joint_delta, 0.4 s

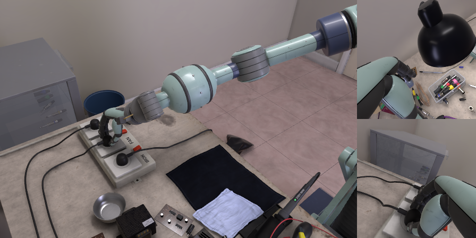R joints 60 36 -47 38 11 -65 100, 705 -597 62, 33 -11 -94, 3 -99 13, 24, tips 15 26 124, 24 64 125, 6 65 125, -10 42 56. L joints 67 70 -46 116 67 -85 39, 527 354 293, 0 0 -100, -100 0 0, 96, tips 15 12 123, 21 -106 124, 4 -106 125, -13 -107 122. Torso joints 363. Camera 953 65 704, -48 -60 -64, -79 61 1

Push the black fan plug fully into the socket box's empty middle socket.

R498509504523504481495485t504534486i497481493m499482492r500499500 L500502501501501500500500
